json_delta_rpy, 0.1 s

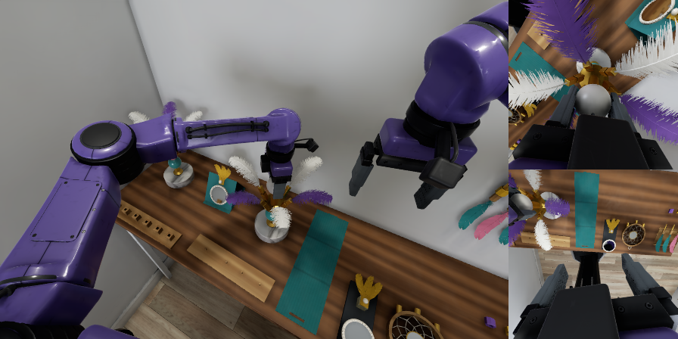R 401 -139 447, 0 0 -100, 0 -100 0, 94. L 539 58 238, 0 0 -100, 94 35 0, 54. Base. Camera 127 19 741, 66 17 -73, 24 -97 0

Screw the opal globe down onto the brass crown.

{"left": {"grip": 0.68}}
